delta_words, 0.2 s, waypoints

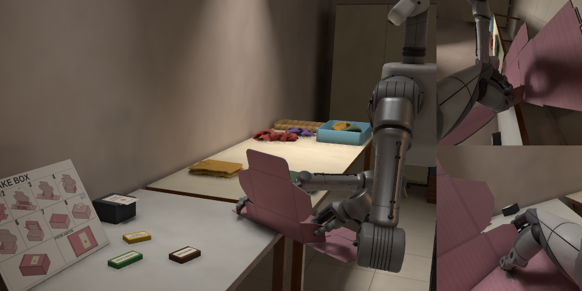R 138 617 1847, -49 45 -75, -87 -29 40, 77, tips 12 10 135, 24 104 135, 6 103 135, -12 103 132. L 333 596 1613, -68 69 25, -28 7 -96, 0, tips 18 -46 132, 25 -59 134, 6 -58 133, -11 -55 130. Base. Camera 1429, 0 19 98, 100 -2 0

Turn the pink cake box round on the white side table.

R left 3 down 7 tipaway 1 open 19t497481498i501500500m500501500r500501500 L left 2 down 1 away 1 tipaway 0t503469483i496522489m500504498r500500499 B500500500
